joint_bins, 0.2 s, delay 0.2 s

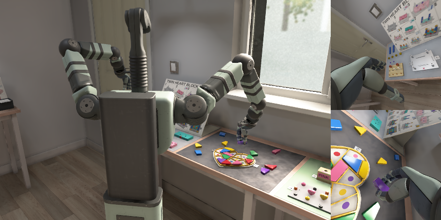R joints 140 37 -36 103 -30 -14 -64, 414 -454 62, -12 -6 -99, 90 41 -13, 22, tips 13 21 104, 20 55 105, 5 57 105, -9 35 48. L joints 155 31 39 108 50 -13 -20, 524 202 308, 0 0 -100, -100 0 0, 81, tips 13 10 103, 18 -89 104, 3 -89 105, -11 -90 102. Torso joints 691. Base. Camera -914 -262 661, 94 16 -31, 16 -99 -2

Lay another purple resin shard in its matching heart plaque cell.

117 121 119 124 111 103 80 23 128 128 128 128 128 128 128 128 128 128 128 128 128 128 128 128 128 128 128 255 128 128 128 128 128 128 128 128 128 128 128 128 128 128 128 128
